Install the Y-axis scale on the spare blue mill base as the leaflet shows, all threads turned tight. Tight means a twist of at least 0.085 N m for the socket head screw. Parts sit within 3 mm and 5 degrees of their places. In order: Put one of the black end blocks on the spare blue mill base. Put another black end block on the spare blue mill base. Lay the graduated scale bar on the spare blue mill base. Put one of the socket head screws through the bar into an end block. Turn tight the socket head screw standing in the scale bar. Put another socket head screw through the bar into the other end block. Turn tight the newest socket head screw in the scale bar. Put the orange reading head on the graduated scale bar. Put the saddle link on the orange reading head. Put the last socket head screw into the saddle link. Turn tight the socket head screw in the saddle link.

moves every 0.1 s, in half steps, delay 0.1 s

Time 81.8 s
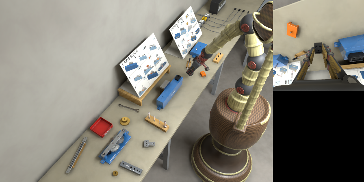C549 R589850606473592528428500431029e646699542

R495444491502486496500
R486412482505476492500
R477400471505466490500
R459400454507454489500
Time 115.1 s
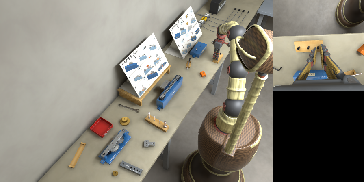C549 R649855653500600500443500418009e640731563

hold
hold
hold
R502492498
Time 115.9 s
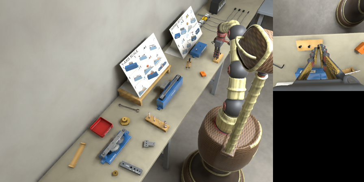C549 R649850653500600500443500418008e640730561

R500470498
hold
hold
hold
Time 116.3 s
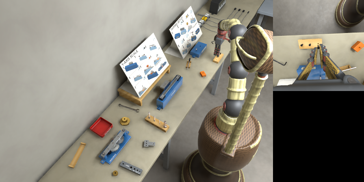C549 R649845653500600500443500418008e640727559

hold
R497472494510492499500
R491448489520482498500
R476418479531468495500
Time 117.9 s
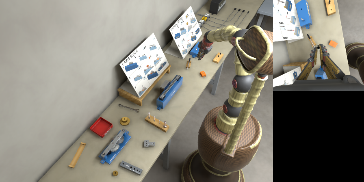C549 R603822618493594535572529437008e627700509

R407502424486426476500
R407502424484426478500
R407504424482424480500
R407504422480424482500
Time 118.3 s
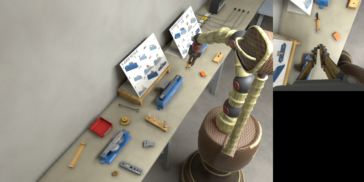C549 R584823603494597523597511479008e623699505

R409506424478426484500
R418510433477436488500
R433514445477450490500
R459520466482470494500
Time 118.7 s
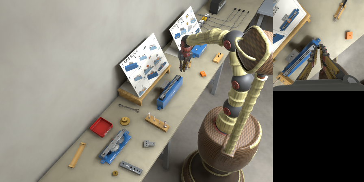C549 R566825589498600507596500526008e616700508

R484524484490488497500
R500516496496498500500
hold
hold
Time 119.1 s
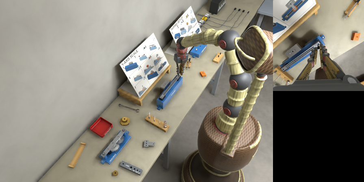C549 R563830586500600500593500536008e612703512

hold
hold
hold
hold
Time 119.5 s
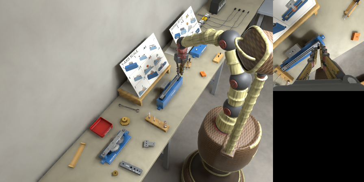C549 R563829586500600500594500535008e612703512

R502498500
hold
R502498500
hold
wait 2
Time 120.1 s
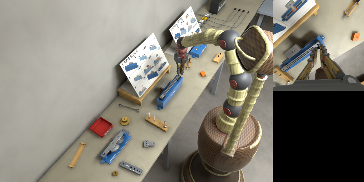C549 R563830586500600500594500535008e612703513

R500500500
R500504502
R500510500
R500512498
R500508498
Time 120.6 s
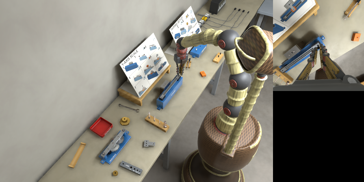C549 R563831587500600500594500535008e611703514

R500502498
hold
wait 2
R502502498
R502508498
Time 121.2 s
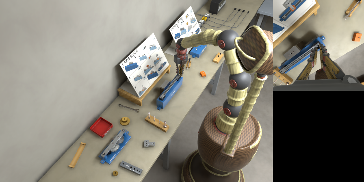C549 R563832587500600500594500535008e611704514

hold
hold
hold
hold
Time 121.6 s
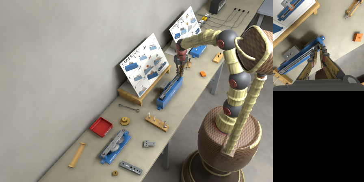C549 R563834587500600500594500535008e610704515

hold
R500504498
R500510498
R500512498
R500510498
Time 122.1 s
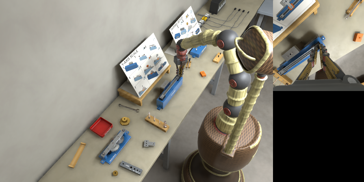C549 R563835587500600500594500535008e610704515

hold
hold
hold
hold
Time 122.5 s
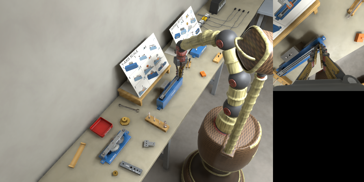C549 R562837587500600500594500535008e609705516

hold
R500498498500550500500
R496498498500600502500
R496498498500626502500
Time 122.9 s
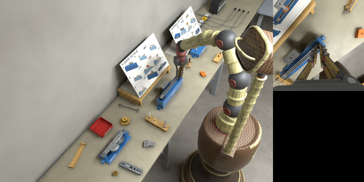C549 R562837586500600500599500515008e609705516

R496498500500628502500
R496498500500628502500
R496498502500630502500
R498496502498630502500
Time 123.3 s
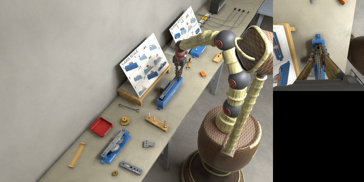C549 R560837587500600501574501433008e609705516

R500496504498630502500
R502496504500628502500
R502496504500628502500
R504496504500628502500
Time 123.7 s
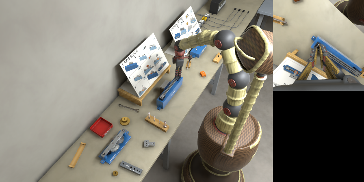C549 R560837588500600500495500400008e608706517

R506496503500630502500
R506496503500630502500
R508496501500630502500
R508496499500628502500
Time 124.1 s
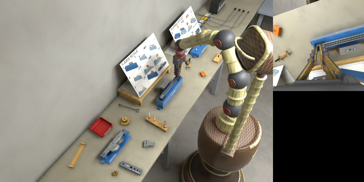C549 R561837590500600500419500442008e608706518

R508496499500628502500
R508496497500630502500
R509496495498630502500
R507496493498628502500
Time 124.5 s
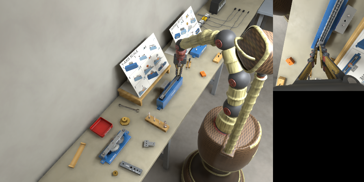C549 R562837590500600501404500527007e609706518

R507496493500628502500
R505496490500628502500
R503496490500628502500
R501496490500630502500
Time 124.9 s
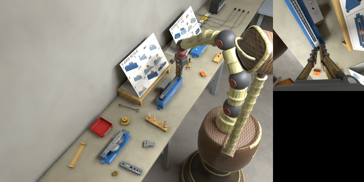C549 R563837589500600501470500595007e609706517

R499496490500630502500
R499496490500628504500
R497496492500620504518
R499494494500580502500
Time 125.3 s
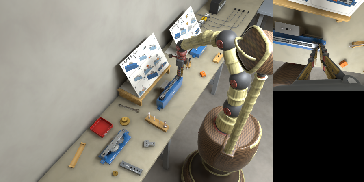C549 R563837587500600501546499589007e610705516

R498492496
R500490498
R500490498500500502500
hold
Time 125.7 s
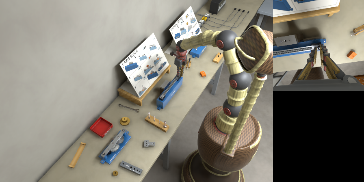C549 R563836587500600501566499575014e610705515

hold
hold
hold
hold
R502498500500452498500
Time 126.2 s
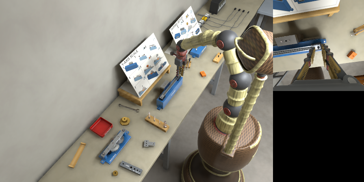C549 R563836587500600500566500575026e610705515

R504498502500402498500
R504498504500376498500
R503496506500374498500
R501496506502374498500
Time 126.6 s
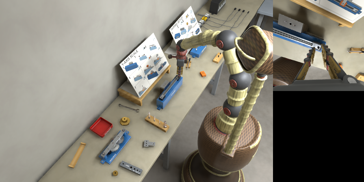C549 R563836588500600500498500600025e610705516

R500496504500374500500
R498496502500374500500
R496496504500374498500
R496498502502374498500
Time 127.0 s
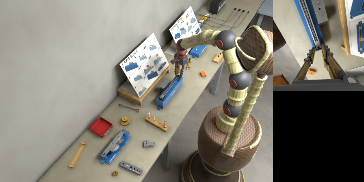C549 R563836590500600500422500562025e609706517

R494498499500374498500
R494496497500374498500
R494496497500374498500
R496496498502374498500
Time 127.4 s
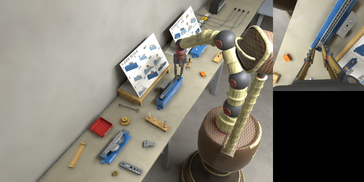C549 R561836590500600500400500491025e609706517

R496498496500374500500
R497496494500374498500
R497498492500376498500
R497496492502374498500
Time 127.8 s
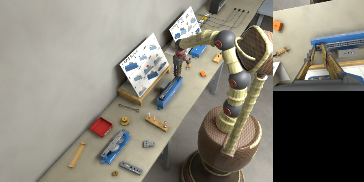C549 R560836589500600500452500412025e608706517

R499496492500374500500
R501496492500374498500
R503498492500374498500
R505500490502374498500
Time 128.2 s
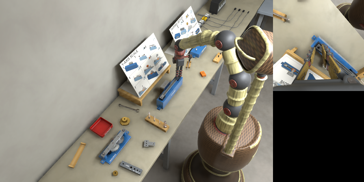C549 R560836588500600500526500403025e608706517

R507500491500374500474
R507500493500374498500
R506498497500382498500
R504498496502424500500
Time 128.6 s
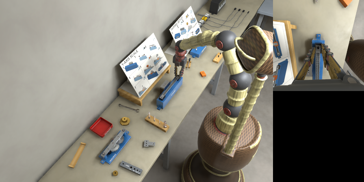C549 R561837587500600500594500467022e609706516

R502498498500468500500
Re493490511
R502496498500500500500
hold
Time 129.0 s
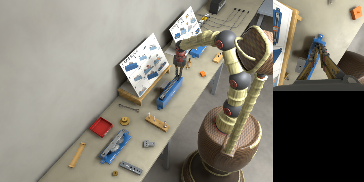C549 R561837587500600500598500481008e609706516

hold
hold
hold
R498496500500548500500
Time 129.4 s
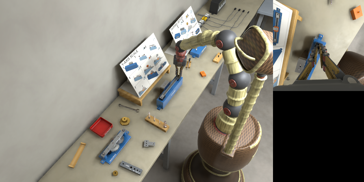C549 R561837587500600500598500480007e609705516

R496496502500598500500
R496498502500624502500
R498498504500624502500
R498498504500626502500
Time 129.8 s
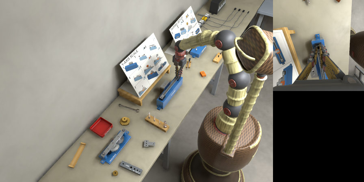C549 R560837587500600500567500426007e608705517

R500498504500626502500
R502498504500626502500
R504498504500626502500
R504498504500626502500
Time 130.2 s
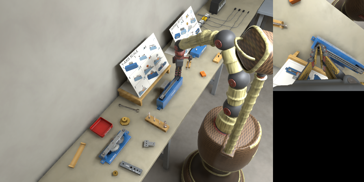C549 R560837589500600500476500403007e608706518

R506498503500626502500
R508498503500626502500
R508498501500626502500
R508498499500626502500
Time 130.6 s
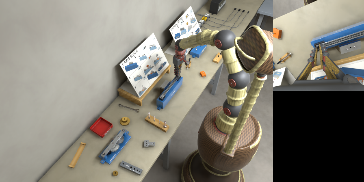C549 R561837590500600500415500447007e608706518

R508498499500626502500
R508498497500626502500
R509498495500626502500
R507498495500626502500
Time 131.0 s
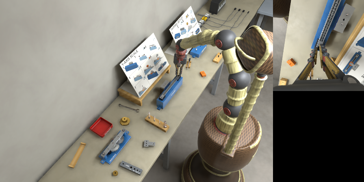C549 R562837590500600501409499541007e609706517

R507498493498626502500
R505498492498626502500
R503498490498626502500
R501498490500626502500
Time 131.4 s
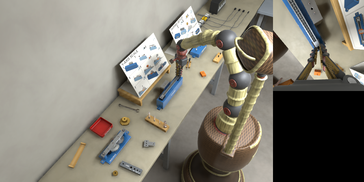C549 R563837589500600500462500593007e609706517

R501498490500626502500
R499498492500626502500
R497498492500618502518
R499496494500578502500
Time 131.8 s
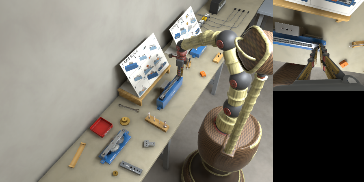C549 R563837587500600501547499589007e610705516

Re491494509
R500494498
R500496500500500500500
R502496498
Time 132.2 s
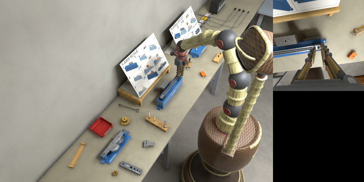C549 R563837587500600501566500575024e609705516

hold
hold
hold
hold
R502496500500452500500
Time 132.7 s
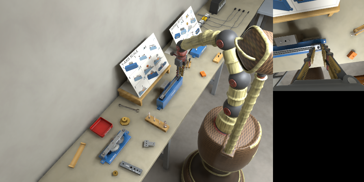C549 R563837587500600501566500575026e609705516

R504494502500402498500
R504494504500376498500
R501496506500374498500
R499496506500374498500
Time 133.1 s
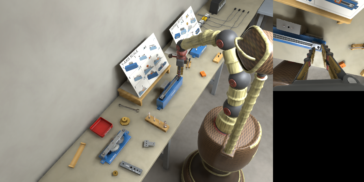C549 R563836588500600500519500598025e610705516

R499496506500374498500
R498496504500374498500
R498498502500374500500
R496498500500374500500
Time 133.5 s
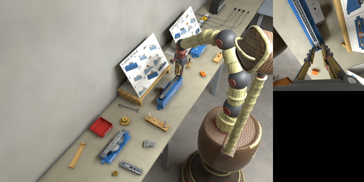C549 R563836589500600500437500578026e609705517

R494496499502374498500
R494496499502374498500
R494496497500374498500
R494498497500374498500
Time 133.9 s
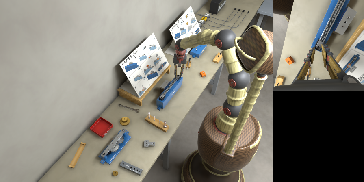C549 R562836590500600501400500502026e608706518

R494496495500374498500
R497496494500374500500
R499496492500376500500
R499498492500376498500
